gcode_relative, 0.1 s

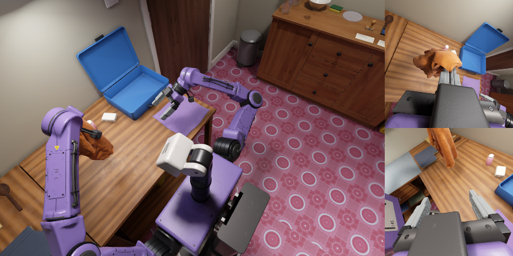R 418 -222 308, 36 74 -56, 87 -49 -10, 94. L 533 79 492, 69 -24 -69, -2 -95 30, 5. Base. Camera -74 196 1085, 33 -45 -83, -83 -56 -3

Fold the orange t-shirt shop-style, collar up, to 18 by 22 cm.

T1 G91 G1 X-1.3 Y-0.4 Z2.2 A1.0 B-2.0 C1.7 S94.0
T2 G91 G1 X-1.8 Y-0.6 Z19.2 A-0.6 B-1.9 C0.0 S3.0
